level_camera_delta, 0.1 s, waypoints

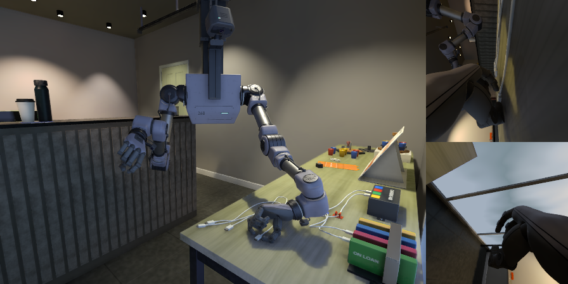R -288 209 669, -44 73 -52, 61 -18 -77, 16, tips 15 25 108, 23 68 109, 5 44 74, -11 40 66, -27 38 59. L 138 412 627, -60 59 -54, 76 22 -61, 13, tips 15 -27 108, 23 -66 109, 5 -43 74, -11 -40 66, -27 -38 60. Base. Camera 1239, 0 16 99, 100 0 0

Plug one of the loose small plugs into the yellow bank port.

R500500500500500500499t500500500i500500500m500499500r500500500l500500500 L501500500499499500499t500500500i500499500m500500500r500499500l500500500 B500501500
